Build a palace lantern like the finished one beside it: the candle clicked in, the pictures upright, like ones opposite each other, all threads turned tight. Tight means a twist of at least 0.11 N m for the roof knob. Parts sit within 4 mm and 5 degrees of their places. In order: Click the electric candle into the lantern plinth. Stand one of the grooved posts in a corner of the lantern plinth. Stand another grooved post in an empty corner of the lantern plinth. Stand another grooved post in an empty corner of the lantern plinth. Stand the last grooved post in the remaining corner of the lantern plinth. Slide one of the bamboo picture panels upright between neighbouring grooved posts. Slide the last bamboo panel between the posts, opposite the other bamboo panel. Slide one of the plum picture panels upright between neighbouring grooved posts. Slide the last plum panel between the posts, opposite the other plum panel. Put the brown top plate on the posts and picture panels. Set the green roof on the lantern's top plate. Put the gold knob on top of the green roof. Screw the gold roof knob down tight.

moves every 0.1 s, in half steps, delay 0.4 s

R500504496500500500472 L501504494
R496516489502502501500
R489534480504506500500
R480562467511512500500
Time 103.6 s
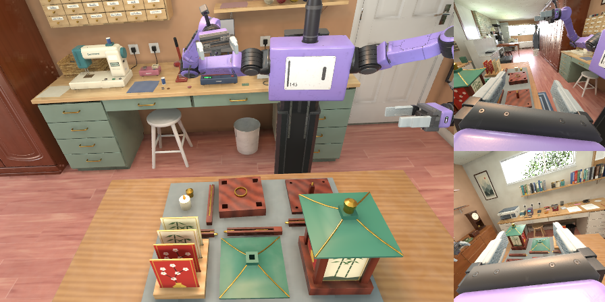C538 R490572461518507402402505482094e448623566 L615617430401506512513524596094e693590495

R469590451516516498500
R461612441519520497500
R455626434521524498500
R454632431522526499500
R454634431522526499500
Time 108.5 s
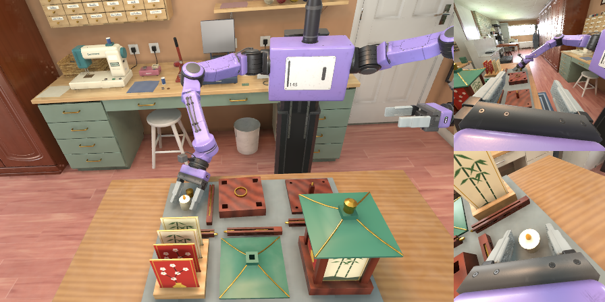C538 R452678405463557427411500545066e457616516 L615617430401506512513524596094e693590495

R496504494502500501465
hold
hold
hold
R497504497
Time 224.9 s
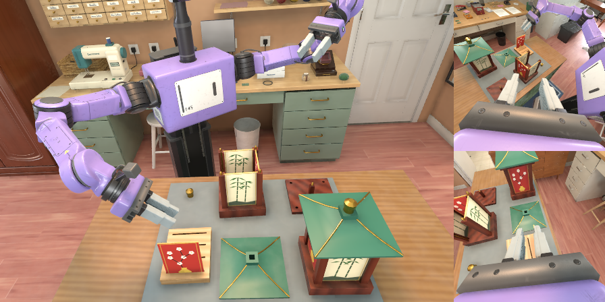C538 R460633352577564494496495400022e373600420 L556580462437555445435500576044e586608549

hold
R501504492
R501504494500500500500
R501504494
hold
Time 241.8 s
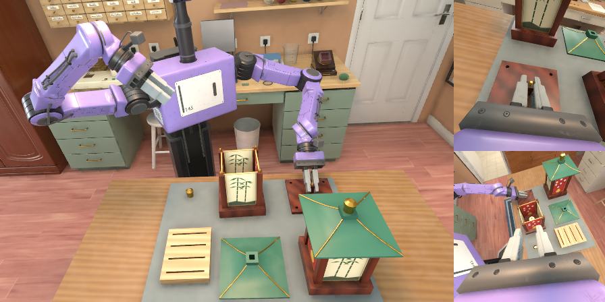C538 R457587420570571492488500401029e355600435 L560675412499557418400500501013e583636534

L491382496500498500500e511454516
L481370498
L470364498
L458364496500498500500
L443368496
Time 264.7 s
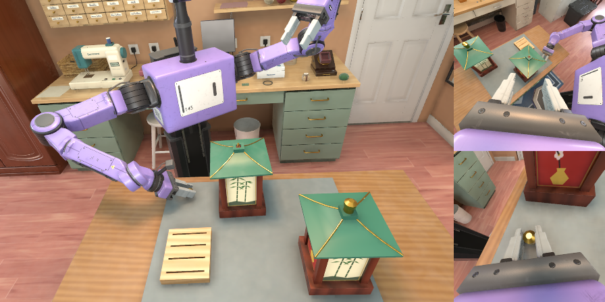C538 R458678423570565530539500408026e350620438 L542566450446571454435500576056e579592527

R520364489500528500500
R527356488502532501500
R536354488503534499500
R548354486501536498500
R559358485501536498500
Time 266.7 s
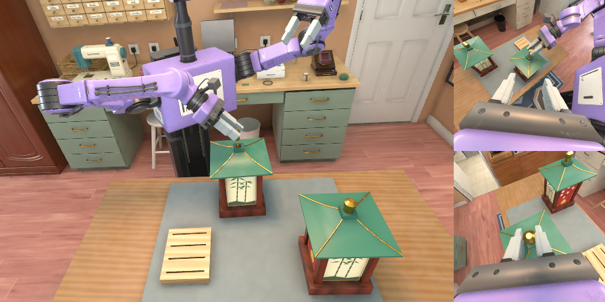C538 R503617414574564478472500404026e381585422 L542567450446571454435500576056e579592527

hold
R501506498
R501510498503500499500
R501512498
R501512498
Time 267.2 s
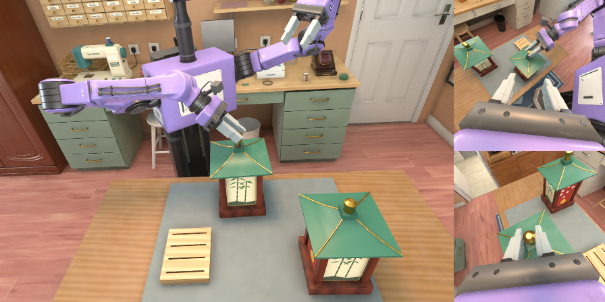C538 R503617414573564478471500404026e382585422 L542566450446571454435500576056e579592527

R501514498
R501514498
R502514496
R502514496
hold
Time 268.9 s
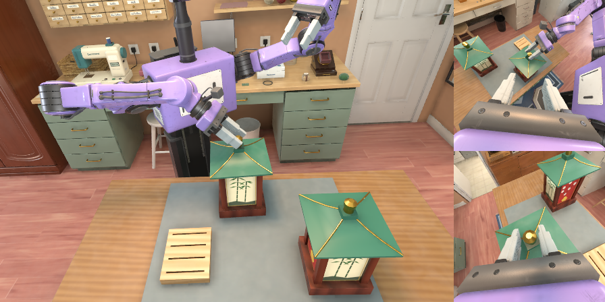C538 R503621415574564478471501404038e382586421 L542566450446571454435500576056e579592527

R501508498512500542500
R498506499514500548500
R498506499515500550500
R497504501515500550500
R496506500515500550500
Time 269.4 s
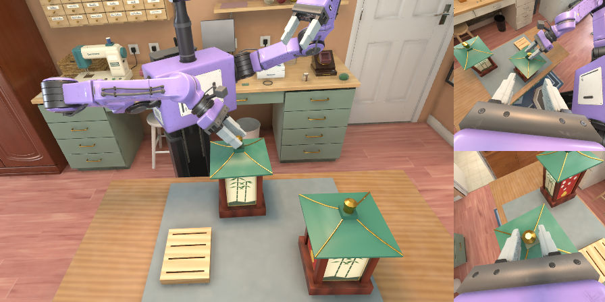C538 R503622414564574481471500404038e386583421 L542566450446571454435500576056e579592527

R496506500515500550500
R496506500515500550500
R497506501516500549500
R498506499516500549500
R498506499515500546500
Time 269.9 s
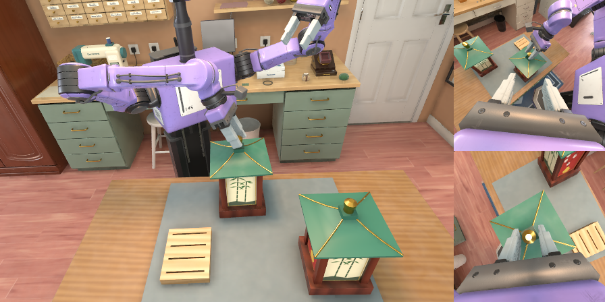C538 R502623415537592488471500404038e401575423 L542566450446571454435500576056e579592527

R498504499512500541500
hold
R501502498504500515500
hold
hold
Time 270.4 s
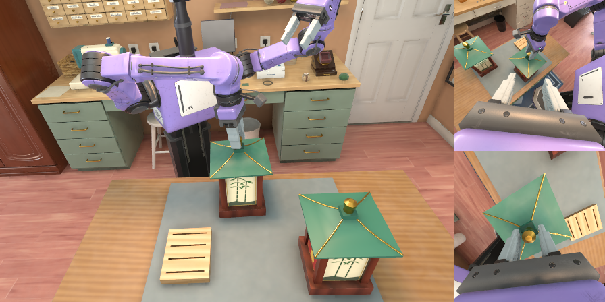C538 R501623415507600498471500404038e417571426 L542566450446571454435500576056e579592527

hold
hold
R503500497500500500481
hold
hold
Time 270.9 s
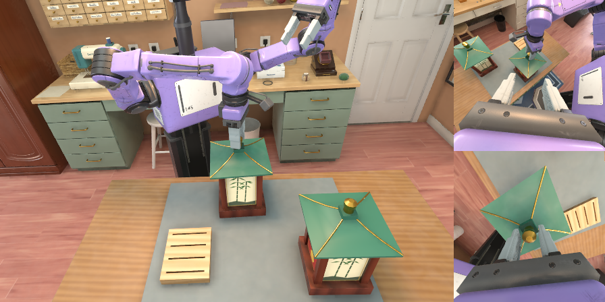C538 R500623415500600499471499404038e421570428 L542566450446571454435500576056e579592527

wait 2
R503502497502500501492
R503502497502508501500
R502502496500542500500
R502502496500584500500
R502502496500618500500
R503502497500636500500
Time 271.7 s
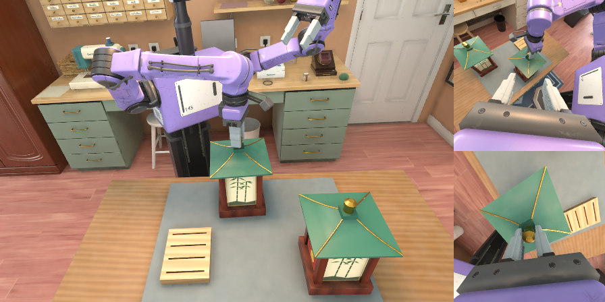C538 R500623415500600499471499404026e421570428 L542566450446571454435500576056e579592527

R504502495500642500500
R502502495501646498500
R502502495501646498500e477472522
R502502495500646500500
R503502497500646500500
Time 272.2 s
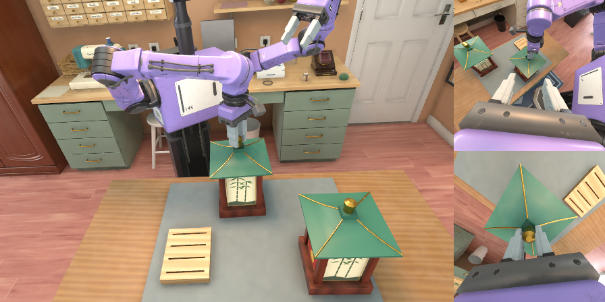C538 R500623415500600499417499444026e421569429 L542566450446571454435500576056e579592527

R503502497500646500500
R502502496500646500500
R502502495500646500500
R502502495498646499500
R502502495498648499500
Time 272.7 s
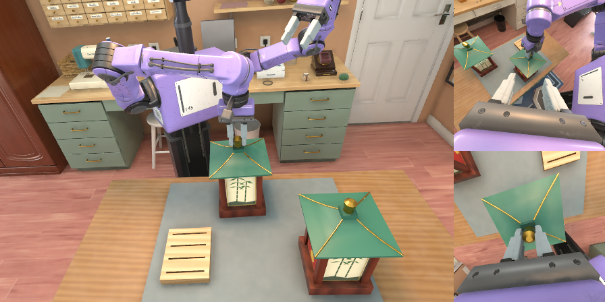C538 R500623415500600500403500525026e422567431 L542566450446571454435500576056e579592527

R502502496498648499500
R502502496498646499500e480466535
R502502496500646500500
R502502496500640500500
R504502495500604500500
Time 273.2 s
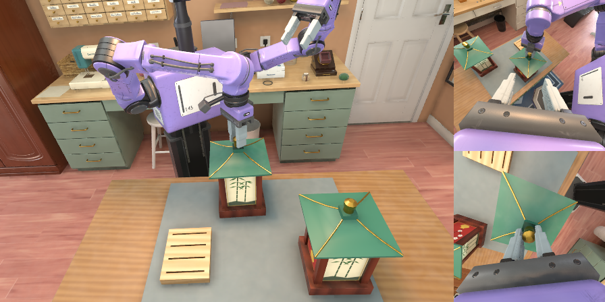C538 R500623415500600500465500594026e423565433 L542566450446571454435500576056e579592527

R503502497500562500500
hold
R502502496500510500500
hold
hold
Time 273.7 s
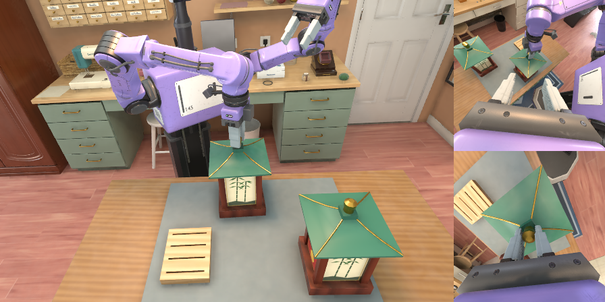C538 R500623415500600500551500586026e424562437 L542566450446571454435500576056e579592527

hold
R502502495500500500512
hold
hold
hold
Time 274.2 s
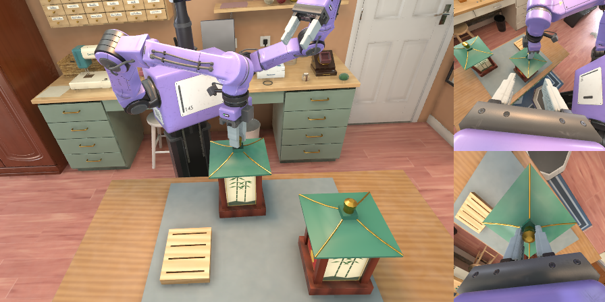C538 R500623415500600500554500584028e424562437 L542566450446571454435500576056e579592527

hold
R503502497
R503502497500492500500
R503502497500456500500
R503502497500414500500
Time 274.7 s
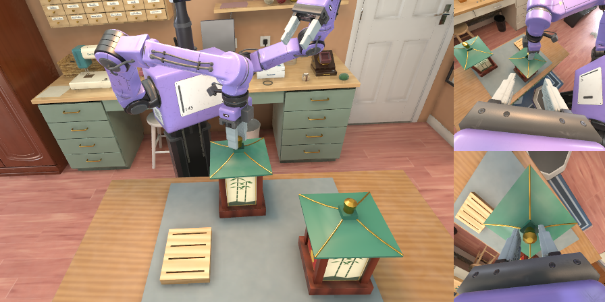C538 R500624415500600500554500584038e424562437 L542566450446571454435500576056e579592527

R504502495500380500500
R503502497500362500500
R502502495500354500500
R502502496500352500500
R502500496500350500500
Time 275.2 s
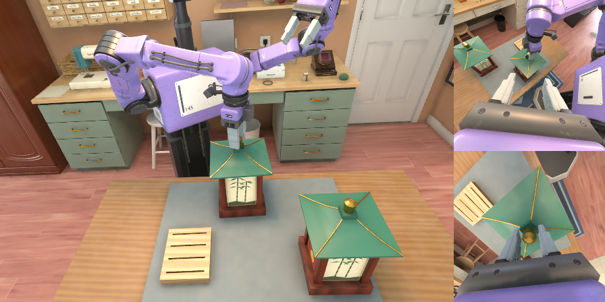C538 R500624415500600500516500599038e423563435 L542566450446571454435500576056e579592527

R503502497499350502500e474494499
R504502495499350502500
R504502495499350502500
R503502497502350501500
R503500497502350501500
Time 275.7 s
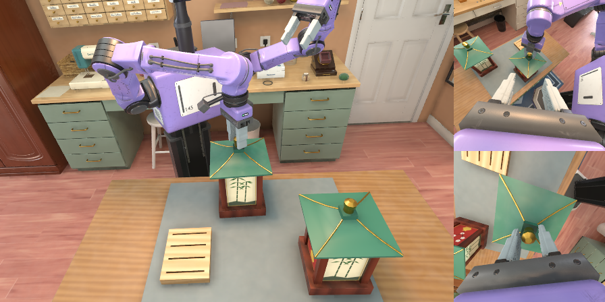C538 R500624415500600499428501569038e422566432 L542566450446571454435500576056e579592527

R502502495502352501500
R502500495500352500500
R502502496500352500500
R503502497500350500500
R503502497500350500500
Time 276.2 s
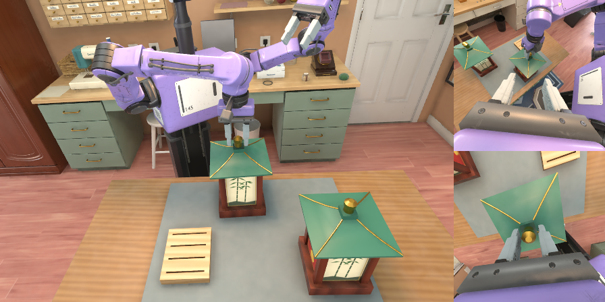C538 R500624415500600500402500480038e421568429 L542566450446571454435500576056e579592527

R503502497502350501500
R503502497502350501500
R504502495502350501500e476488505
R502502495500350500500
R502502495500350500500
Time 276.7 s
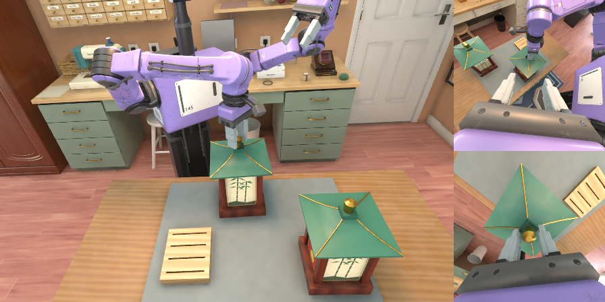C538 R500624415500600499453500412038e421571427 L542566450446571454435500576056e579592527

R503502497500350500500
R503502497500350500500
R503502497500350500500
R502502496500352500500
R503502497501352503500
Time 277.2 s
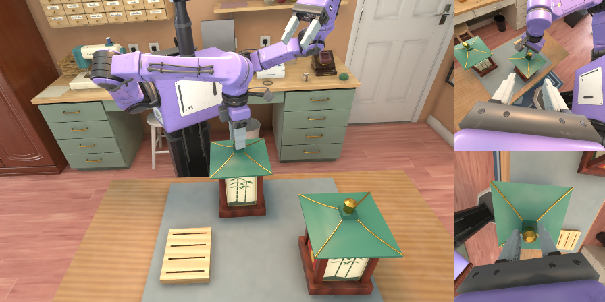C538 R500624415500600500547500412038e421571426 L542566450446571454435500576056e579592527

R503500497501358503500
R503500497501394503500
R504502495500436500500
hold
hold
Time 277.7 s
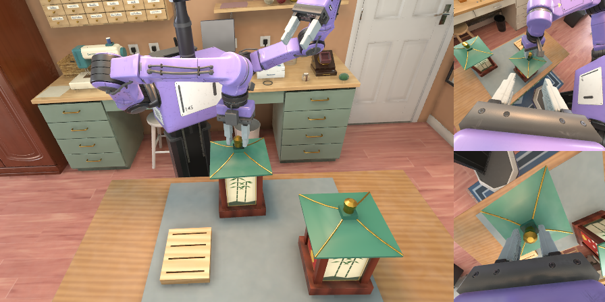C538 R500624415500600500599500488038e420573425 L542566450446571454435500576056e579592527

hold
hold
R503502497502500501481
hold
hold
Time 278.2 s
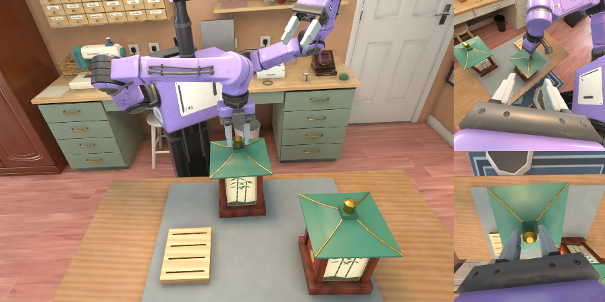C538 R500624415500600499599500516038e420573425 L542566450446571454435500576056e579592527

hold
R502500496500500500492
hold
R502502496500506500500
R502502496500544500500
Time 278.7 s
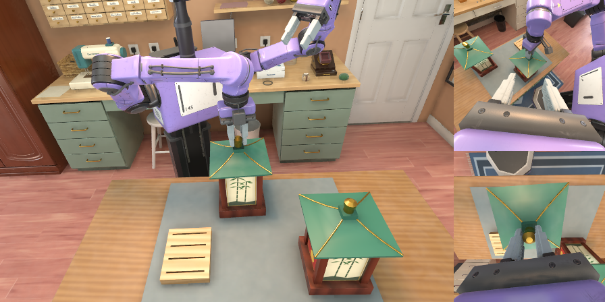C538 R500624415500600500599500516026e421573425 L542566450446571454435500576056e579592527

R503502497500588500500
R503502497500626500500
R503502497500644500500
R502502496500650500500e477476516
R502502496500654500500
R502502496500654500500
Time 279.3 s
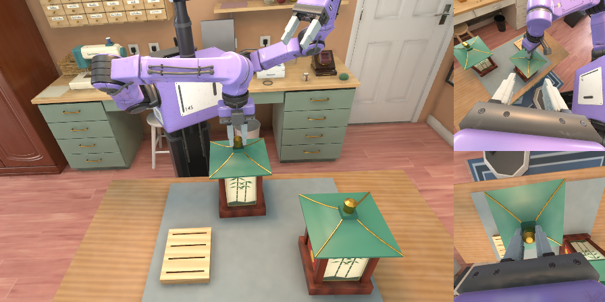C538 R500624415500600500599500483026e421573425 L542566450446571454435500576056e579592527

R502502496500654500500
R502502495500654500500
R504502495500654500500
R503502497500656500500
R503502497498656499500
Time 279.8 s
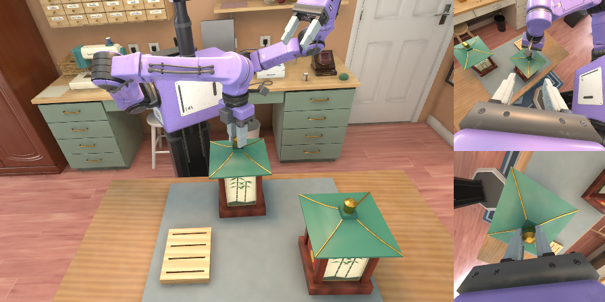C538 R500624415500600500549500413026e421571426 L542566450446571454435500576056e579592527

R502502496498656499500e476474520
R502502496498654499500
R502502496500654500500
R503502497500654500500
R503502497500654500500
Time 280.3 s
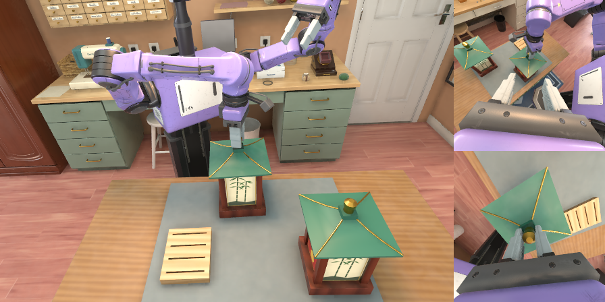C538 R500624415500600500444500417026e421570427 L542566450446571454435500576056e579592527

R503502497500654500500
R502502496500656500500e480468526
R502502496500656500500
R502502496500656500500
R503502497500654500500
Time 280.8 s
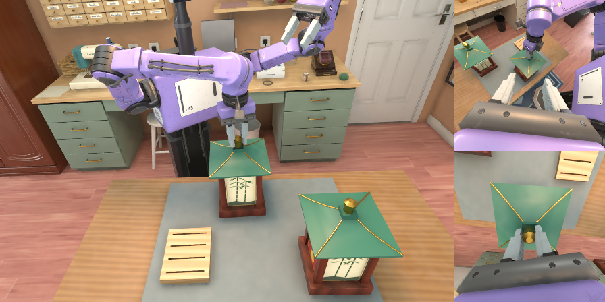C538 R500624415500600500400500492026e421569429 L542566450446571454435500576056e579592527

R503502497500654500500
R504502495500654500500
R504502495500654500500
R502502495500652500500
R502502496500632500500
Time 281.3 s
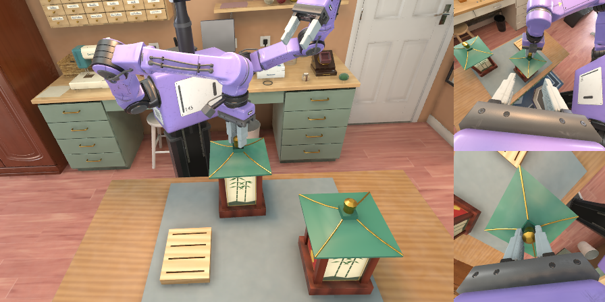C538 R500624415500600500440500580026e422566432 L542566450446571454435500576056e579592527

R502502496500612500500e482468536
R503504499500592500500e497450566
R503504497500578500500e520430612
R504502495500556500500e520434612
hold
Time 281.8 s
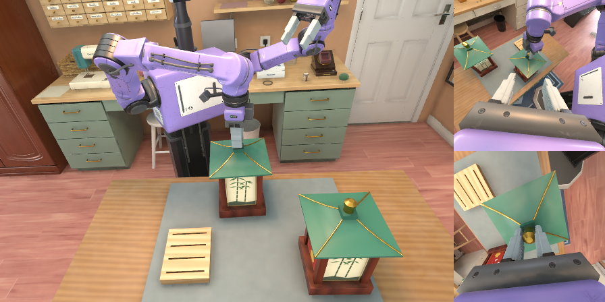C538 R500624415500600500531500595026e423563435 L542566450446571454435500576056e579592527

R503502493500516500500
hold
hold
hold
hold
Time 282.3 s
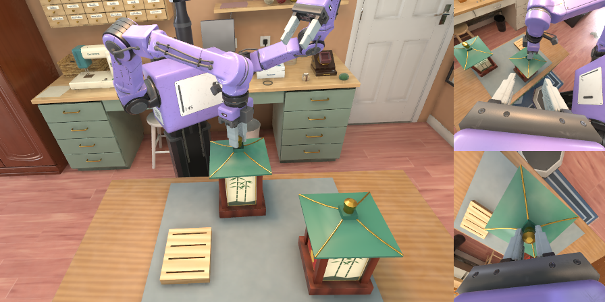C538 R501624416500600500567500574026e430557448 L542566451446571454435500576056e579592527

R503502497500500500512
hold
hold
hold
hold
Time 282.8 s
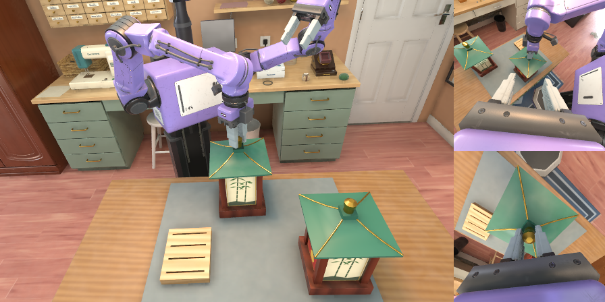C538 R500624415500600500568500573026e430557448 L542566451446571454435500576056e579592527

hold
R502502495500476500500
R502502495500434500500
R502502495500390500500
R502502495500364500500
R504502495500352500500
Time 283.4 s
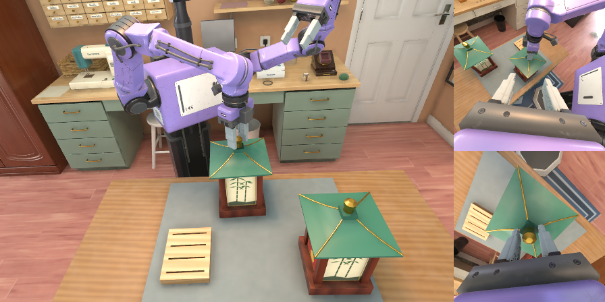C538 R500624415500600500568500573038e430556448 L542566450446571454435500576056e579592527

R503500497499348502500
R503500497499346502500e462498487
R503500497499346502500
R502502495502346501500
R502502495502346501500
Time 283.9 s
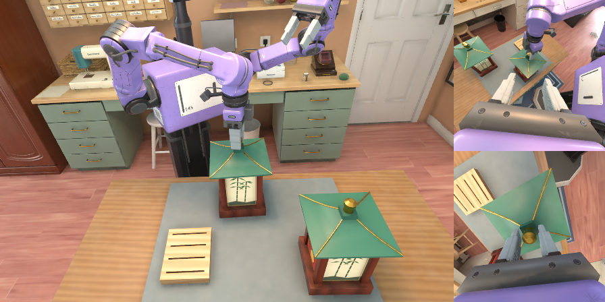C538 R500624415500600500493500600038e426559442 L542566450446571454435500576056e579592527

R502502495502346501500
R502502495500346500500
R504502495500346500500e466498493
R503502497500346500500
R503502497500344500500
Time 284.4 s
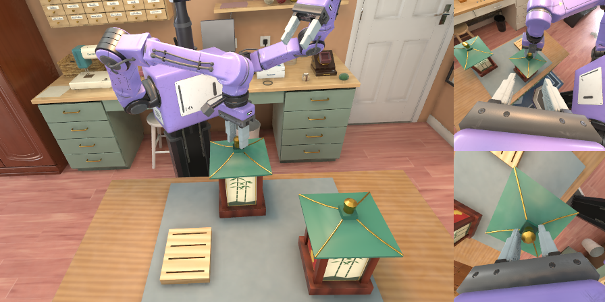C538 R500624415500600500417500556038e424563436 L542566450446571454435500576056e579592527

R503502497500346500500
R502502496502346501500
R502502495502346501500
R502500495502346501500
R503502497500346500500e474494499
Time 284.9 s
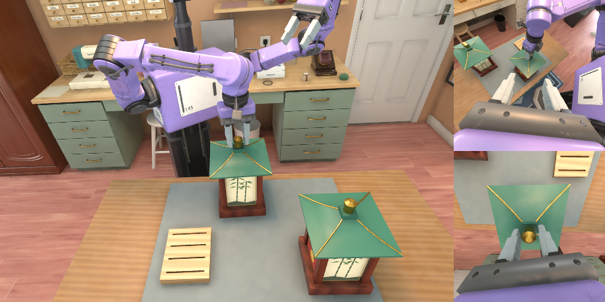C538 R500624415500600499408500460038e422566432 L542566450446571454435500576056e579592527

R503502497500346500500
R503502497500344500500
R503502497500344500500
R502502495500346500500
R502502495502346501500
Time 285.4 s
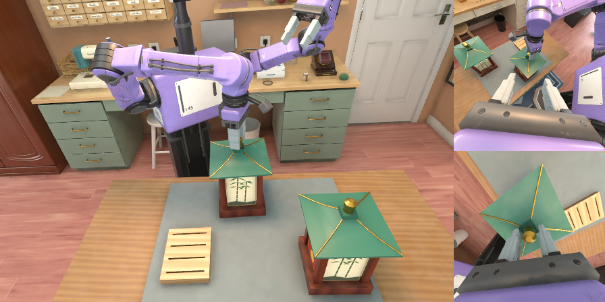C538 R500624415500600500494500400038e421568430 L542566450446571454435500576056e579592527

R504502495502346501500
R503502497501346503500
R503502497500346500500
R503500497500370500500e475488506
R502502496500412500500
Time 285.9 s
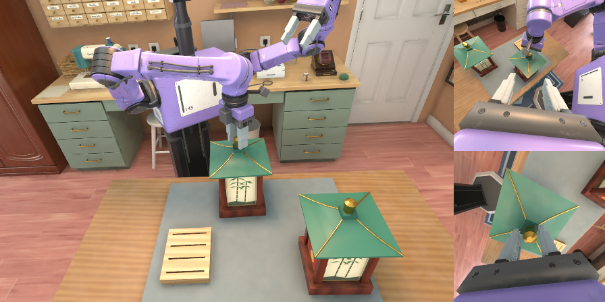C538 R500624415500600500581500441038e421570427 L542566450446571454435500576056e579592527

hold
hold
hold
hold
R504500495
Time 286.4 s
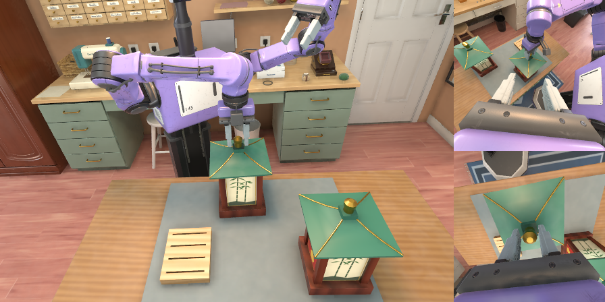C538 R500624415500600500599500514038e421571427 L542566450446571454435500576056e579592527

hold
hold
hold
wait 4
R502502496500500500481
hold
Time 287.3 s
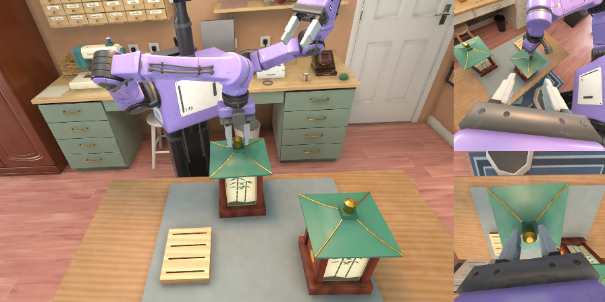C538 R500624415500600499599500516038e421571427 L542566450446571454435500576056e579592527

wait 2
R502500495502500501492
hold
R504502495500524500500
R503502497500566500500
R503502497500608500500
R502502496500636500500
